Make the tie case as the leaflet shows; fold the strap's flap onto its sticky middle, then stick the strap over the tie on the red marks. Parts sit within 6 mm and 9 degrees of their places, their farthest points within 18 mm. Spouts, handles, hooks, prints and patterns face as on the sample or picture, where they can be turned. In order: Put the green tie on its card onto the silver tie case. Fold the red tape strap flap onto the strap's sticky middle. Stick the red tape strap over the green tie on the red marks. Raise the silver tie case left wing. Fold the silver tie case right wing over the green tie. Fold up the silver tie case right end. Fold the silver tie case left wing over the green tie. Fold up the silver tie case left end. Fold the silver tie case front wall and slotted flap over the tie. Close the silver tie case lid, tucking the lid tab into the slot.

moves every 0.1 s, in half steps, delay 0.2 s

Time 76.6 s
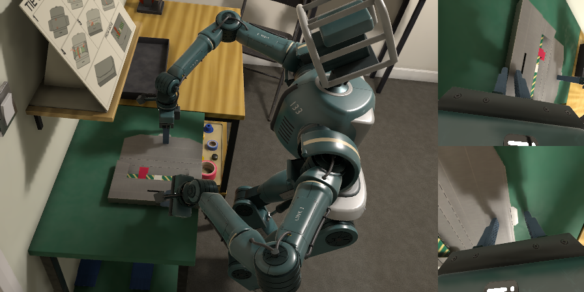C545 R478750502500600495489505599054e522670559 L483742430451577542501453588016e546679345

R496496488496500500500
R496490492
R496492498496498500500
R496500508
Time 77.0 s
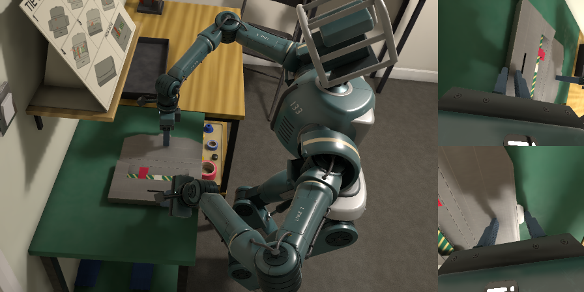C545 R478749500500600494490506599055e522670558 L483742430451577542501453588016e546679345

R498508510498500500500
R498510502
R498508494
R496504490498500506500
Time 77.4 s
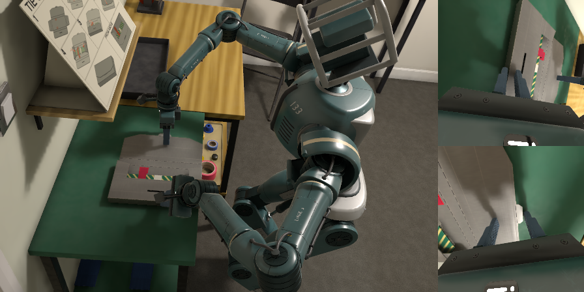C545 R478749500500600493489507599054e523670560 L483742430451577542501453588016e546679345

R496500492492502518500
R498496494486504528500e522480538
R500494496484504534500
R498494498484506534500
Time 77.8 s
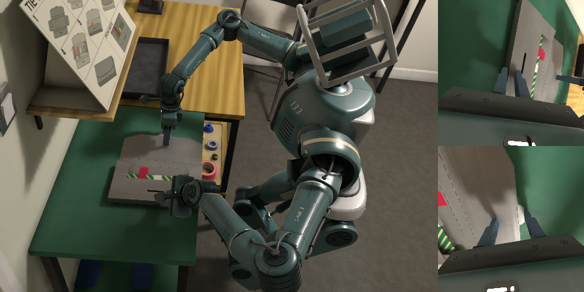C545 R478749499488599488489510599055e525668564 L483742430451577542501453588016e546679345

R496494496488516530500
R494500498494524522500
R494502496510518514500
R496506494524508506500
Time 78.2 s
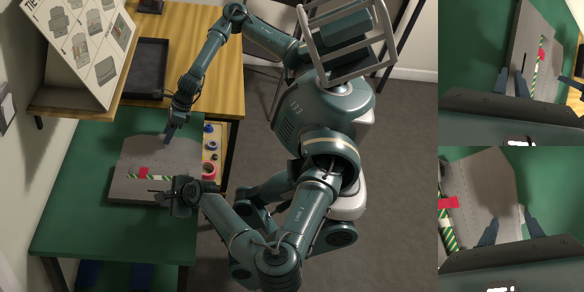C545 R478748499465592483496517599054e528666569 L483742430451577542501453588016e546679345

R498506490524502500500
R498504490518500498500
R498502492510500498500
R498500490506500498500
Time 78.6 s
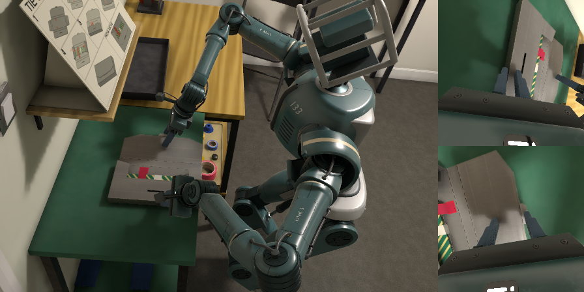C545 R478748497462593497500503600054e525664562 L483742430451577542501453588016e546679345

R498500488508500496500
R496500486510500492500
R496504488504500488500
R498508490494500486500
